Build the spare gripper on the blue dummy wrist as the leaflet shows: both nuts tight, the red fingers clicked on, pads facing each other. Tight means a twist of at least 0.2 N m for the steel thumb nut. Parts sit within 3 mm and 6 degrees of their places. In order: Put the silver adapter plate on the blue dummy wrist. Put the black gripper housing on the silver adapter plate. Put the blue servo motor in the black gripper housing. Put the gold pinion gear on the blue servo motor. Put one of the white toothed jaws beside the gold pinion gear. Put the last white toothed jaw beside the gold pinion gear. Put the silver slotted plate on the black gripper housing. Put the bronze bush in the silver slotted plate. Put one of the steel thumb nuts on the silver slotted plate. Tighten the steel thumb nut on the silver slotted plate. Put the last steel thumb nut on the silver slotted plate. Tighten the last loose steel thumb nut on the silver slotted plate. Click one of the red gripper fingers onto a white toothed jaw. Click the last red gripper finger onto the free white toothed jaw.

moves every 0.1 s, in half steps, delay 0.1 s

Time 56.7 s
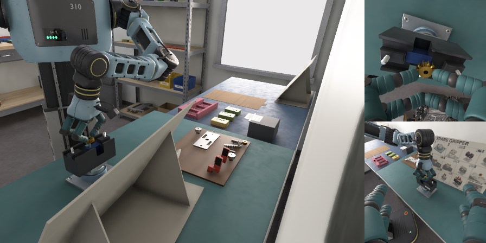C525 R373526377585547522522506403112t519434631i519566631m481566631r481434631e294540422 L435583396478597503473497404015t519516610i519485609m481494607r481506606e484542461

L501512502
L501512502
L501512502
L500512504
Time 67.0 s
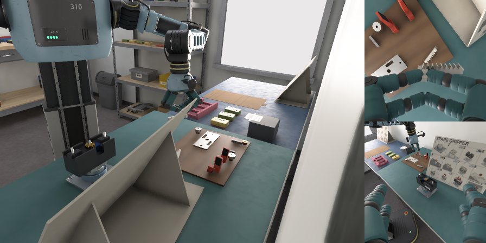C525 R373526377585547522522506403112t519434631i519566631m481566631r481434631e294540422 L500574426507600493410503456002t519509608i519490609m481494607r481505607e514524505

L358490452497466513500
L358494452499464512500
L358498452502464513500
L360502451504466512500
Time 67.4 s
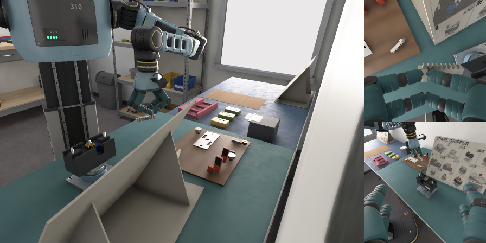C525 R373526377585547522522506403112t519434631i519566631m481566631r481434631e294540422 L476573418502600492421497438002t519509608i519490609m481494607r481505607e510530489

L363508454506466513500
L371512456510468511500e435514405
L386516463511472508500e440498414
L404520467512476505500
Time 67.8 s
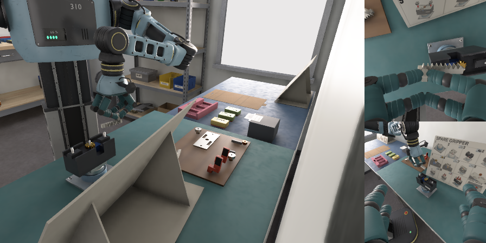C525 R373526377585547522522506403112t519434631i519566631m481566631r481434631e294540422 L452574409496600496436495423002t519509608i519490609m481494607r481505607e499535471

L421524475512480505500
L442528482509486505500
L463528489506490504500
L482520495
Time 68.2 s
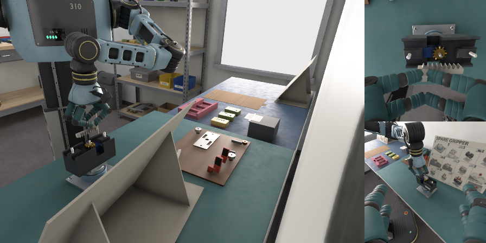C525 R373526377585547522522506403112t519434631i519566631m481566631r481434631e294539422 L436578404494600504447500416002t519509608i519490609m481494607r481505607e489535460

hold
hold
hold
hold
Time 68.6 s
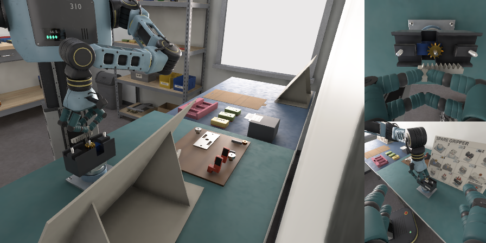C525 R373526377585547522522506403112t519434631i519566631m481566631r481434631e294539422 L434581403493600505449500414002t519509608i519490609m481494607r481505607e487536459

hold
hold
L502500504
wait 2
L504506507
L506514508500502500500
L508518507
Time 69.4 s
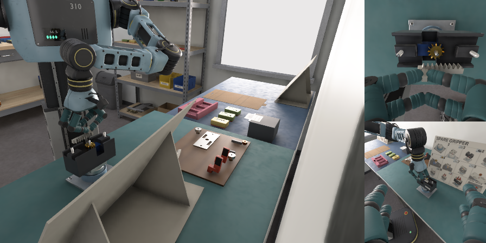C525 R373526377585547522522506403112t519434631i519566631m481566631r481434631e294539422 L434581404493600505448500414002t519509608i519490609m481494607r481505607e487536459

L507516505
L504514504
L502512504
L499510503
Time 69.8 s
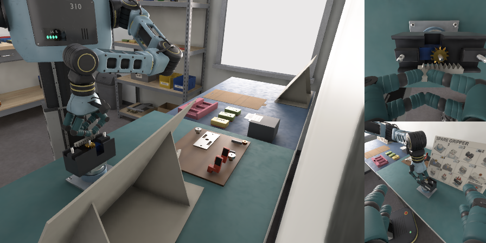C525 R373526377585547522522506403112t519434631i519566631m481566631r481434631e294539422 L435584404493600505448500415002t519509608i519490609m481494607r481505607e488537460

L499510503
L501510502
L502510504
L502506504498500501500
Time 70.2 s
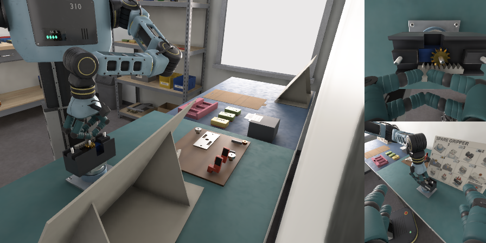C525 R373526377585547522522506403112t519434631i519566631m481566631r481434631e294539422 L435586404493600505448500415002t519509608i519490609m481494607r481505607e488538460

hold
hold
L499500503
hold
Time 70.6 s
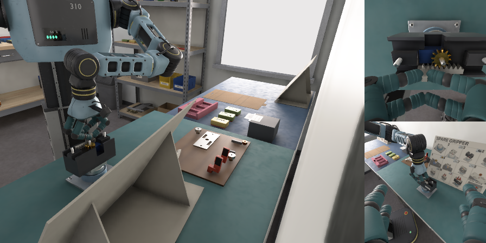C525 R373526377585547522522506403112t519434631i519566631m481566631r481434631e294539422 L435587404492600504448500415002t519509608i519490609m481494607r481505607e488538461

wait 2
Lt500496497i500507495m500505496r500495496
Lt500498499i500502499m500502499r500498499
Lt500501500i500499500m500499500r500501500
Lt500503500i500497500m500497500r500503500
Lt500505500i500495500m500495500r500505500
Lt500509500i500491500m500491500r500510500
Lt500507500i500494500m500492501r500509501
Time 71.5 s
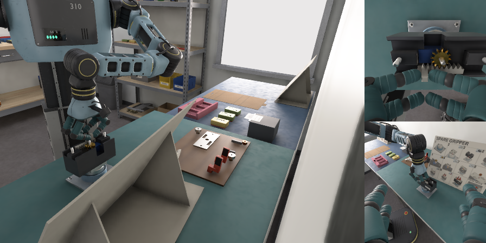C525 R373526377585547522522506403112t519434631i519566631m481566631r481434631e294539422 L435587404492600504448500415010t519513609i519486609m481490608r481509608e488538461

Lt500504500i500497500m500494501
hold
Li500501500
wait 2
L501482502m500499500r500501500
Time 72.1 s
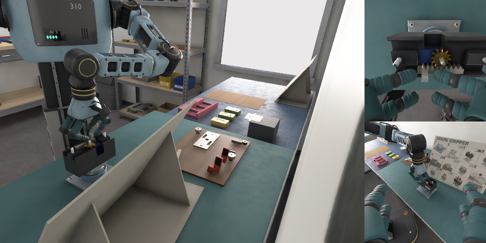C525 R373526377585547522522506403112t519434631i519566631m481566631r481434631e294539422 L435587404492600504448500415020t519518609i519482609m481483609r481517609e488538461

L504464507
L511456528490496498500
L525460555480492496500
L547472586476488496500
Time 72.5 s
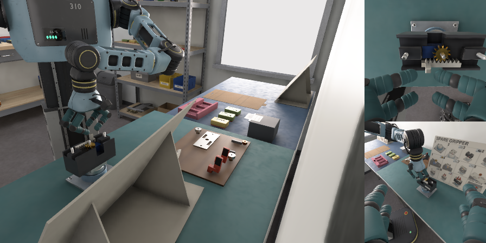C525 R373526377585547522522506403112t519434631i519566631m481566631r481434631e294539422 L436582406493600501449497414019t519518609i519482609m481483609r481518609e490537461

L567484609478486495500
L591498616486482494500
L609506607493480495500
L628514582499478494500
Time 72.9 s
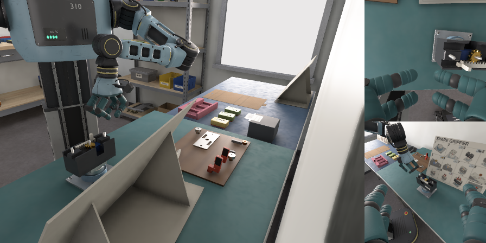C525 R373526377585547522522506403112t519434631i519566631m481566631r481434631e294540422 L448579423496599487457487411019t519518609i519482609m481482609r481518609e503537480

L641522551502476495500
L648532514505476497500
L644538485509478500500
L632544464511482504500
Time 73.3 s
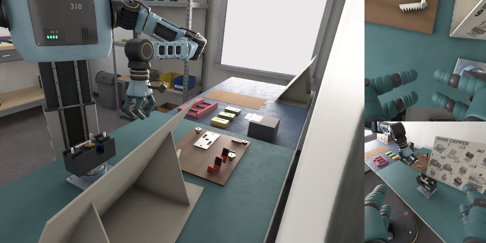C525 R373526377585547522522506403112t519434631i519566631m481566631r481434631e294539422 L472583430500599488469489406019t519518609i519482609m481482609r481518609e511531501

L613548453512486507500
L589552454515490508500
L567554460516492510500
L542552472512494507500
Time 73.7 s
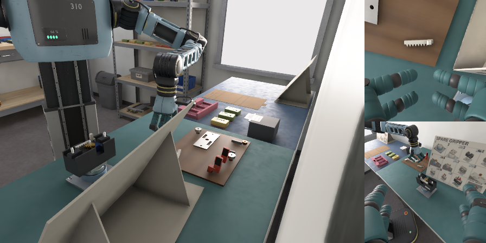C525 R373526377585547522522506403112t519434631i519566631m481566631r481434631e294539422 L491592422495600497477496403019t519518609i519482609m481482609r481518609e511531500

L523548484507496505500
L510532493
hold
L501504502500500500500
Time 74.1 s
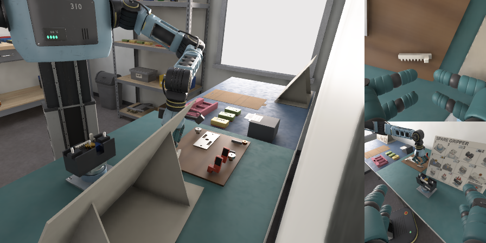C525 R373526377585547522522506403112t519434631i519566631m481566631r481434631e294540422 L496599419492600502480500402019t519518609i519482609m481482609r481518609e509534494

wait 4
L498498501
hold
hold
L498500501
hold
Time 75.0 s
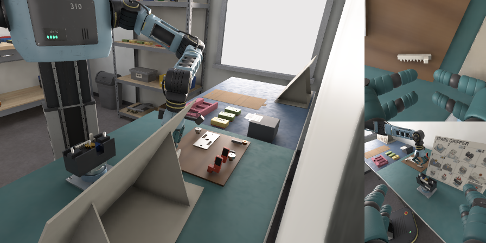C525 R373526377585547522522506403112t519434631i519566631m481566631r481434631e294539422 L495600419492600502480500402019t519518609i519482609m481482609r481518609e509534493

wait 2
L501516502
L501532502
L503544501
L503542501
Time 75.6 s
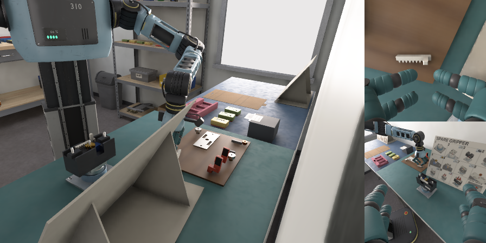C525 R373526377585547522522506403112t519434631i519566631m481566631r481434631e294539422 L495602419492600502480500402019t519518609i519482609m481482609r481518609e508535493

L501538502
L499530503
L499518503
hold
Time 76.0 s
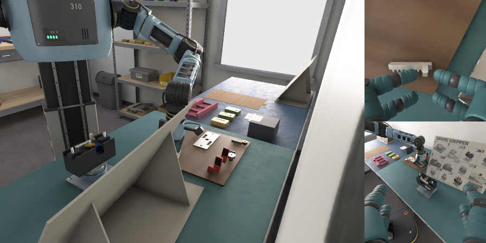C525 R373526377585547522522506403112t519434631i519566631m481566631r481434631e294539422 L496609419491600502480501402019t519518609i519482609m481482609r481518609e507537492

hold
hold
Lt500495500i500505500m500505500r500495500
hold
Li500505500
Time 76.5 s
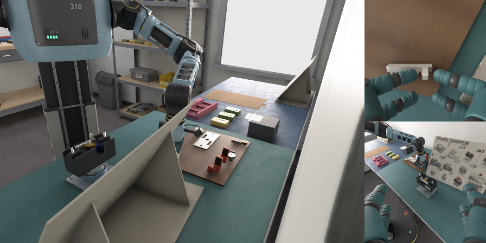C525 R373526377585547522522506403112t519434631i519566631m481566631r481434631e294540422 L496610419492600502480500402018t519517609i519483609m481483609r481517609e507538492

Lt500495500i500505500m500505500r500495500
Lt500495500i500505500m500505500r500495500
Li500505500r500495500
Lt500501500i500499500m500505500r500495500
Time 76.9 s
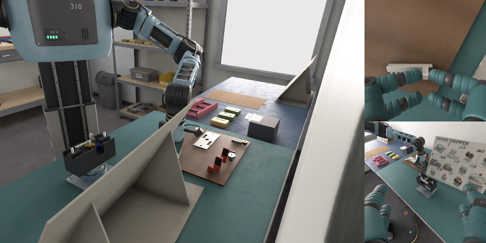C525 R373526377585547522522506403112t519434631i519566631m481566631r481434631e294539422 L496610419492600502480500402005t519511609i519489609m481489609r481511609e507538492

Li500499500m500505501r500495501
Lt500500499i500501499m500503500r500498500
Lt500496498i500505497m500502498r500498498
Lt500494496i500509494m500505494r500495494
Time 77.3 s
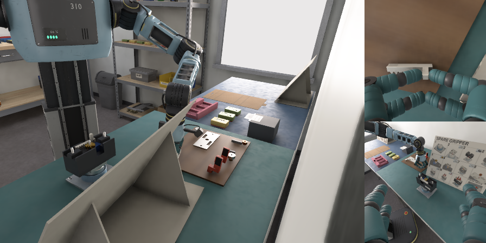C525 R373526377585547522522506403112t519434631i519566631m481566631r481434631e294539422 L496610419492600502480500402006t519512609i519489610m481493610r481507610e507537492

Lt500493496i500511493m500507493r500492493
hold
hold
Li500509494
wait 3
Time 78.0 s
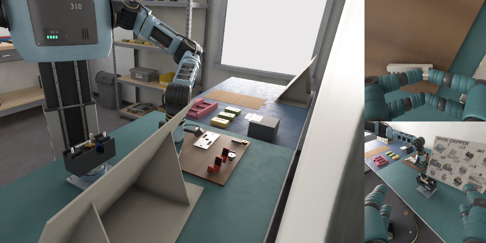C525 R373526377585547522522506403112t519434631i519566631m481566631r481434631e294539422 L496610419492600502480500402002t519509608i519491609m481494607r481505607e507538492

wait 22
L499482503
L499462503
L492436502496500497500
L479420503494502496500
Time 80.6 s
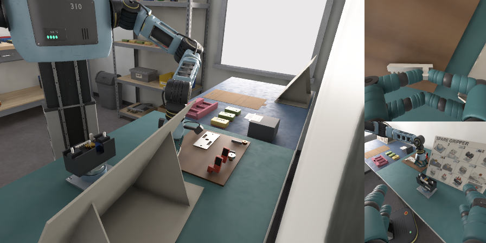C525 R373526377585547522522506403112t519434631i519566631m481566631r481434631e294539422 L496606419492600502480500402002t519509608i519491609m481494607r481505607e507537493

L453404505490506494500
L428398504489510492500
L401402498489514492500
L381414490489516496500
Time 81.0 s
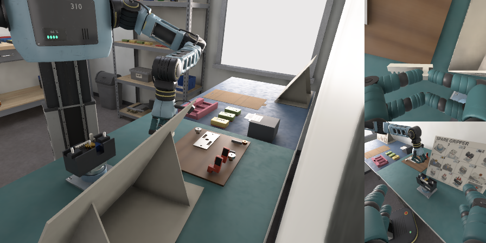C525 R373526377585547522522506403112t519434631i519566631m481566631r481434631e294540422 L487590419496600496476495403002t519509608i519491609m481494607r481505607e510532495

L368430476492518497500
L363446463494520501500
L363460445498522501500
L370474430502524504500
